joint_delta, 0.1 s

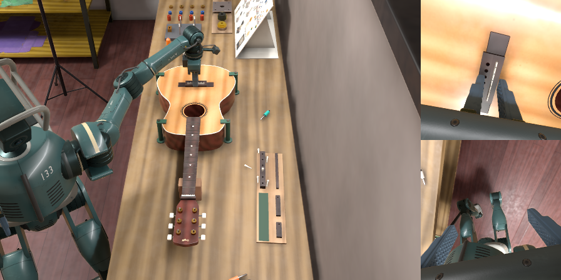R joints 155 34 -111 98 -36 102 -120, 324 -140 1132, 0 0 -100, 0 -100 0, 110. L joints 90 143 -65 52 -107 109 -34, -228 716 914, -2 1 -100, 86 -50 -2, 21. Torso joints 244. Base. Camera 1218 15 2132, -64 34 -69, 48 88 -2

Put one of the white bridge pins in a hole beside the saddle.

L493498505497503503500500 B500500500
